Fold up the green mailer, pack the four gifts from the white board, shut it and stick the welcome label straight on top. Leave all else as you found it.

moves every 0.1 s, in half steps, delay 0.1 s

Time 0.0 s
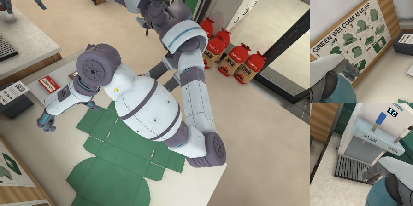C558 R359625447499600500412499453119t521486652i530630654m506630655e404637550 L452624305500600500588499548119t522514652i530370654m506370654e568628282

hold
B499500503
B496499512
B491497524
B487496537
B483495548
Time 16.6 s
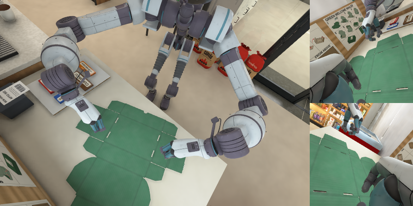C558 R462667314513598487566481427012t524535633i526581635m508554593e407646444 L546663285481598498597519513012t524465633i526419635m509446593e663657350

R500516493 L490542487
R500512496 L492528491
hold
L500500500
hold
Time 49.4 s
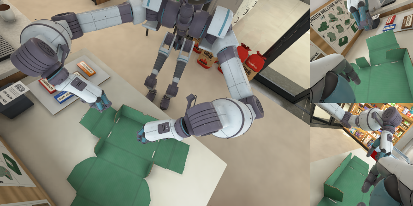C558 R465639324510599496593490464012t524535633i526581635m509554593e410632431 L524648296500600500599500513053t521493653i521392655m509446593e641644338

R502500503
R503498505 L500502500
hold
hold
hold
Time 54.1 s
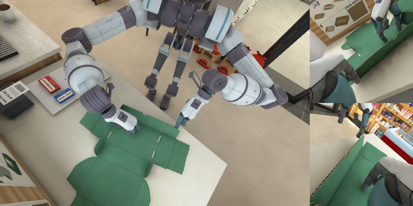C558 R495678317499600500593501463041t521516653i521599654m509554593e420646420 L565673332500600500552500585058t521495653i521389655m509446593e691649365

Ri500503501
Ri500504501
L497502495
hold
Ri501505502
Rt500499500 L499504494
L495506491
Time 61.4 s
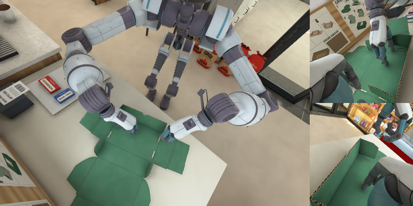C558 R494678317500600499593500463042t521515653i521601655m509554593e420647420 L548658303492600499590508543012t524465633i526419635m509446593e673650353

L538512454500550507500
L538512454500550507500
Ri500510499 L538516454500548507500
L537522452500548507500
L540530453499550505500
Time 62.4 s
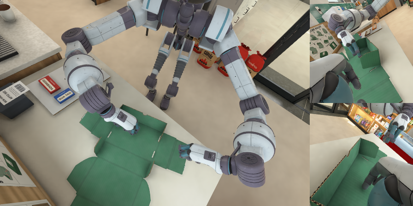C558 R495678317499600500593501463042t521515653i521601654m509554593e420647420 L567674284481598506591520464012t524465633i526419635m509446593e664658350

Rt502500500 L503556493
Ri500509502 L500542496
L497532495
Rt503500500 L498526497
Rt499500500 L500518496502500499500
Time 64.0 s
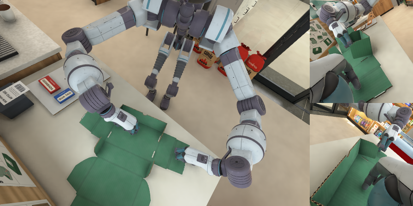C558 R495678317500600500593500463042t522515653i521600654m509554593e420647420 L566683285483598506592518464015t524468635i526419635m509446593e664661351

Ri501510501 L491482501t501496498
L491482501t501494497
Rt498502500 L488482500t501493497
L487482501t501492497
L483482503t501491496
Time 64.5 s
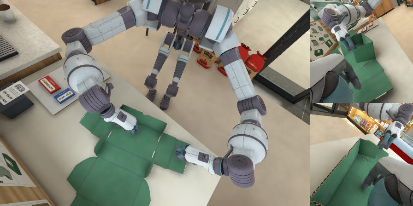C558 R495678317500600500593500463042t521515653i522600654m509554593e420647420 L565678285482598506592519464017t524470635i526419635m509446593e663659350

Ri500511501 L481484504t501490496
L480486505t501490496
L477488504t501490497e497490495
Ri500512500 L475488505t502490497e494490494
Rt501500500 L475490505
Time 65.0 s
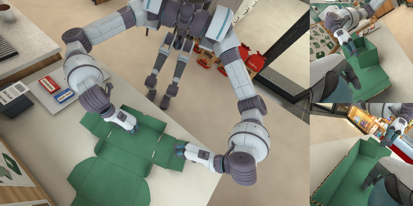C558 R495678317500600499593500463041t520516653i522600655m509554593e420647420 L561671286482598506592519464012t524465632i526419635m509446593e662656349

L480496502501500502500
Rt501499500 L500504496503500505500
Rt501498500 L521518488505500509500t501498501
L541538478505500509500t500504503
Rt502497500 L544554476506500510500t499506503
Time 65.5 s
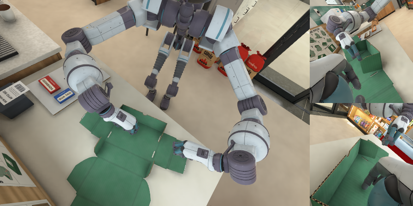C558 R494678317500600499593500463040t520517653i522601655m509554593e420647420 L561671286478597508591523465005t525458630i526419635m509446593e663658350

R503540498i500510499 L532562483509500518500t499506502
Rt502497500 L514556489510500520500
L505536492504500511500
Ri499510500
L498504497500500500500
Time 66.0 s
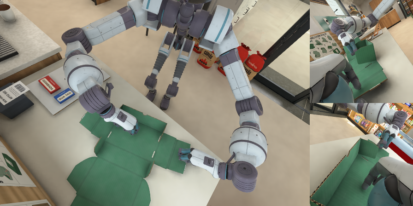C558 R495678317500600500593500463042t521515653i522600654m509554593e420647420 L567682284466593512587536466011t524464633i526419635m509446593e665665354

Ri499511501
L492506498
L477508504500500496500e498494497
L467502508498500492500
Rt501500501 L474482506497500490500
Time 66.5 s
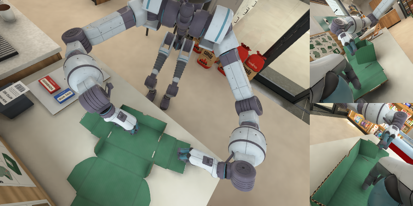C558 R495678317500600499593500464043t522514653i521601654m509554593e420647420 L564682285468594512588534466012t524464633i526419635m509446593e664664353

L479460503
L475442505500500500500
L469438507503500505500
Rt502500500i500511501 L462438511505500509500
L454442513506500510500e483486487
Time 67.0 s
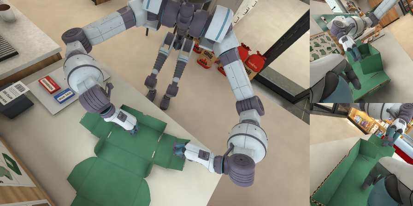C558 R495678317499600500593500464042t522515654i521601654m509554593e420647420 L557669288469594511588533466012t524465633i526419635m509446593e660660350

L446446516504500511500e479492489
Rt502500500 L443452518505500513500e475500489
L436462522506500515500e472508491
L433470521506500515500
L431480520505500513500
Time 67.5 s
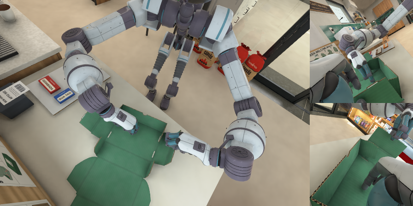C558 R495678317500600499593500464042t524515654i521600655m509554593e420647420 L542654294459590515584544467012t524465633i526419635m509446593e654660347

Ri500511499 L432492519505500513500
L441500519505500513500
Ri500511499
Ri500511500 L520502486500500500500
Rt501500499 L562502468499500494500e534478503
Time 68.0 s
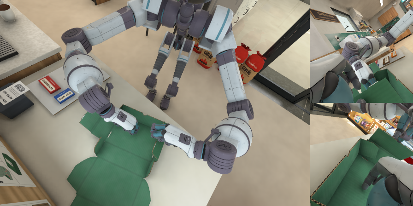C558 R494678317499600500593500464042t524515654i521601654m509554593e420647420 L529651299452586518580552469012t524464633i526419635m509446593e649664347

L583510460496500489500
L580512462494500482500
Rt498500500 L565500468493500481500
Rt497500501 L539480468492500479500
L498466457490500471500
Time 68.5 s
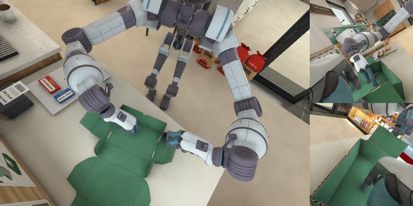C558 R494678317500600499593500463042t525515653i521601654m509554593e420647420 L548651291462592514585540466012t524464633i526419635m509446593e656655346

Rt497500501 L461458446488500465500
Rt496500500i500511501 L444454441486500462500e406400451
L450460448488500468500e418410465
Rt495500500 L473478470491498482500
L492498486
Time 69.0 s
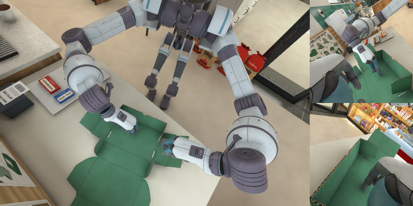C558 R494678317500600500593500463042t522516653i521602655m509554593e420647420 L541640279489599505592512464012t524464633i526419635m509446593e637635336

Rt497499499
L500506493
hold
Rt501500500
Rt502500501 L498506492
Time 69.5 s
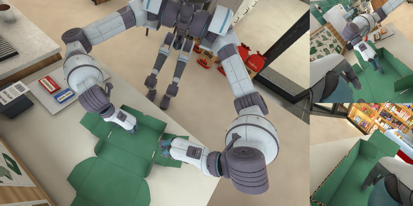C558 R494678317501600499593499463042t519515653i521601655m509554593e420647420 L541640279490599503593511464012t524464633i526419635m509446593e638635336

L498506492
Rt503500501i501511500
hold
Rt503499500
hold
Rt503499500i500511499 Lt500502503i499497505
Lt501513514i497484515
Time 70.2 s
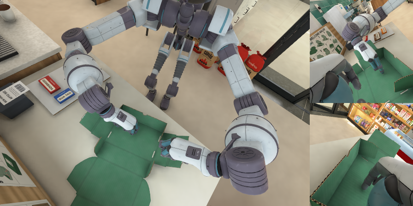C558 R494678317500600499593500463042t521515653i522601655m509554593e420647420 L541640279490599503593511464012t524465633i526419635m509446593e637635336

Lt500529520i496466519
Ri499510500 Lt498542515i497461512
Lt498533506i499470502
Lt498519499
Ri499510501 Lt499508498
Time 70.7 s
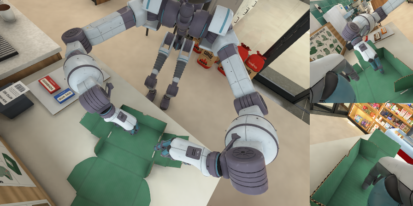C558 R495678317499600500593501464042t521515653i521601654m509554593e420647420 L541640279490599503593511464079t523509653i521374654m509446593e637635336

hold
hold
Rt502500500i500510501
hold
hold
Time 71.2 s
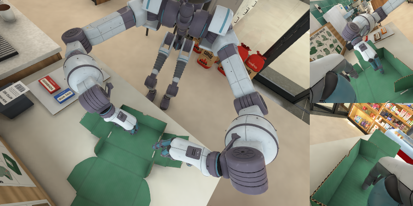C558 R495678317500600499593500464042t522515653i521601655m509554593e420647420 L541640279490599503593511464085t522514652i522371653m509446593e637635336

L490508492500500496500t500498501i500509502
Rt501500500 L482510490499500491500t500495501i500512502
L478510490500500488500t500491501i500514501
Rt500501500 L477512488500500488500t500489501i500512500
Ri500510500 L478510487498500489500t500488501i500511500
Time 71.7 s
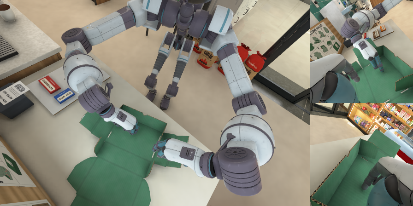C558 R495678317500600499593500464042t523515653i521601655m509554593e420647420 L537641278497600503593504464069t522506654i522387654m509446593e632632335

L479512489498500489500i500510500
Rt499500500 L481512488498500489500t500496498i500510500
L478510487498500489500t500494499i500510500
L478510487500500488500t499492499i500511500
L479512489500500488500t499490500i500511500
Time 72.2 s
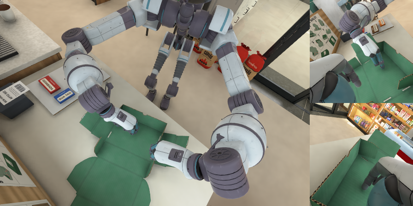C558 R495678317500600499593500463042t522515653i521601655m509554593e420647420 L533642276507600502593494464048t522493653i522403654m509446593e623628334

L479510489498500489500t500489500i501511500
L478510487498500489500t500489500i501511500
L478512487498500489500t500489500i500504500
Ri500510500 L478512487498500489500t500489500i500504500
L479512489497500488500t500490500
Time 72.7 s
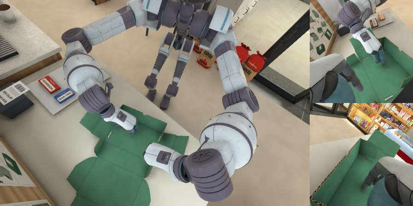C558 R495678317500600499593500463042t522515653i521601655m509554593e420647420 L528644274516599501592485464026t521477653i523415655m509446593e614624333

Rt500501500 L479514489497498488500t500490500
L478516487498498489500t501498500i501504500
L478518487498500489500t501489498i502515497m500500497
Rt501500500 L479520489499500491500t500499500i500501500m500500501
Ri500510500 L482522490499500491500i500498500m500500501
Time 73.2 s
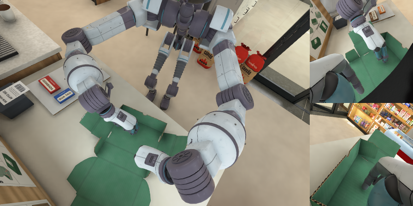C558 R495678317500600499593500463042t522515653i521601655m509554593e420647420 L523646273526597499591476465008t522464652i524426653m509446591e605621334

L487526489499500491500t499501501i499492502
L488528491500500493500
Rt501500500 L492532491t500499500
Rt502500500 L496532493499500498500
Ri500510500 L499532494
